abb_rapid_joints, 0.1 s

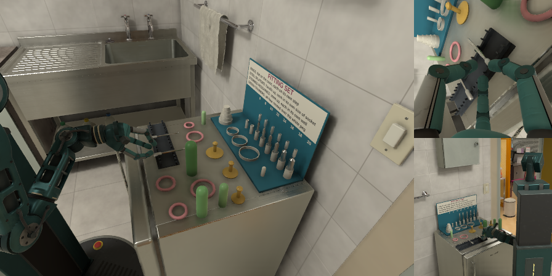R joints -93 -19 136 -78 -62 -118, 260 295 64, 66 44 -61, -52 -32 -79, 20, tips 0 -18 152, 16 9 153, -16 9 152. Torso joints 613. Base. Camera 600 -256 588, -19 77 -61, 97 25 2
MoveAbsJ [-93.0,-19.2,135.6,-78.1,-62.2,-117.9], vmax, fine, tool0;
g_MoveTo 20.3;
Set_thumb [0.0,-18.2,152.4];
Set_index [15.8,9.1,152.5];
Set_middle [-16.4,9.5,152.1];
Set_torso [612.6];
Set_base [0.0,0.0,0.0];

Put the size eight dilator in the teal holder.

MoveAbsJ [-97.3,-21.6,132.7,-83.8,-64.0,-111.5], vmax, fine, tool0;
g_MoveTo 20.5;
Set_thumb [0.0,-18.0,152.4];
Set_index [15.5,8.5,152.5];
Set_middle [-16.0,9.6,152.6];
Set_base [-0.1,0.0,0.0];
